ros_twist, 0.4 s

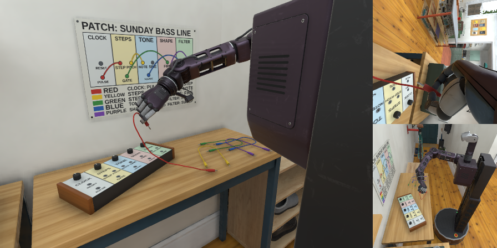R 388 256 212, 25 62 -74, -93 37 0, 0, tips 16 29 90, 16 46 92, 6 37 52, -9 36 47, -18 35 43. Base. Camera -221 291 378, 92 -26 -28, -28 -96 -2

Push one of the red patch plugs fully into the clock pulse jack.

twist: {linear: {x: -0.003, y: 0.005, z: 0.000}, angular: {x: 0.00, y: 0.00, z: 0.00}}
gripper: {position: 0.000}
thumb: {thumb_x: 0.000, thumb_y: 0.000, thumb_z: 0.000}
index: {index_x: 0.000, index_y: 0.000, index_z: 0.000}
middle: {middle_x: 0.000, middle_y: 0.000, middle_z: 0.000}
ring: {ring_x: 0.000, ring_y: 0.000, ring_z: 0.000}
little: {little_x: 0.000, little_y: 0.000, little_z: 0.000}
cmd_vel: {linear: {x: -0.143, y: 0.151}, angular: {z: 0.000}}
